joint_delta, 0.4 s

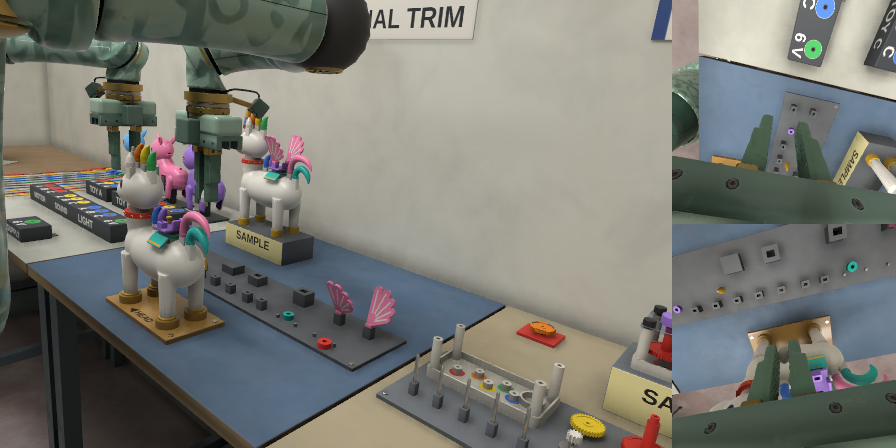R joints 97 15 -95 96 -123 103 53, 445 -15 183, 0 0 -100, -6 -100 0, 12. L joints 88 55 -83 102 120 -110 -11, 482 288 181, 0 0 -100, 100 -7 0, 25. Torso joints 340. Base. Camera -50 -652 355, 77 59 -25, 62 -78 8

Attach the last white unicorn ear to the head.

R582439550503553577525488 B500500500
